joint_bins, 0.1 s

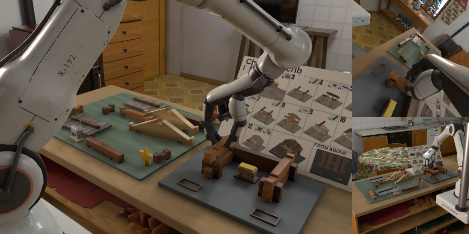R joints 19 32 87 5 95 -153, 600 -67 99, 1 -2 -100, -7 100 -2, 16, tips 22 47 177, 34 85 178, 9 84 178, -15 61 79, -31 60 72. Torso joints 474. Base. Camera -101 -455 502, 72 57 -39, 62 -78 1

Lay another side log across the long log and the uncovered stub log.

128 128 129 129 127 128 2 128 128 128 128 128 128 128 128 128 128 128 128 128 128 128 128 128 128 128
